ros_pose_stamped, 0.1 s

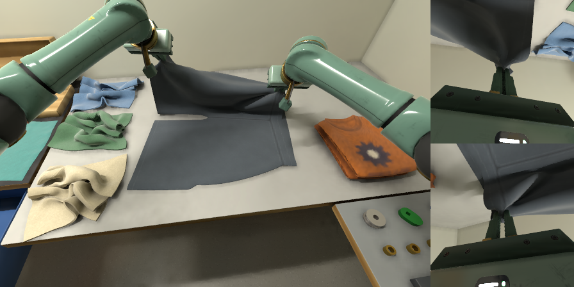R 748 -141 936, 65 2 -76, -3 100 -1, 10. L 750 226 1021, 70 2 -71, -3 100 0, 3. Base. Head 6 49. Camera 172 8 1306, 66 6 -75, 10 -100 0
right_pose: {position: {x: 0.7478, y: -0.1414, z: 0.9356}, orientation: {x: -0.016, y: 0.939, z: 0.003, w: 0.344}}
right_gripper: {position: 0.0101}
left_pose: {position: {x: 0.7496, y: 0.2265, z: 1.0205}, orientation: {x: -0.012, y: 0.924, z: 0.005, w: 0.381}}
left_gripper: {position: 0.0034}
base: {forward: 0.0000, left: 0.0000, turn_left: 0.000}
head: {pan: 0.098, tilt: 0.849}

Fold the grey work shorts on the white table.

right_pose: {position: {x: 0.7264, y: -0.1436, z: 0.9397}, orientation: {x: -0.015, y: 0.936, z: 0.004, w: 0.352}}
right_gripper: {position: 0.0053}
left_pose: {position: {x: 0.7130, y: 0.2269, z: 1.0277}, orientation: {x: -0.012, y: 0.923, z: 0.006, w: 0.384}}
left_gripper: {position: 0.0000}
base: {forward: 0.0002, left: 0.0000, turn_left: 0.000}
